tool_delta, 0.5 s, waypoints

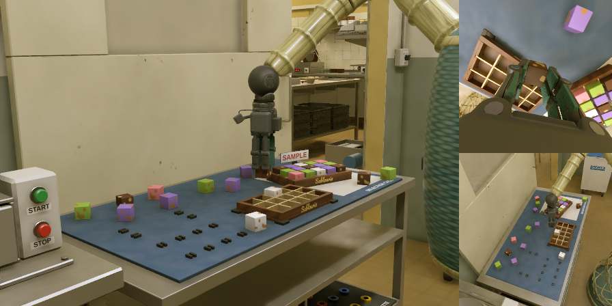R 91 307 1411, -1 100 1, 37 -1 93, 36. Camera 427, 0 19 98, 100 2 0

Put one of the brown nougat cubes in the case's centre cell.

R419448508500499540499
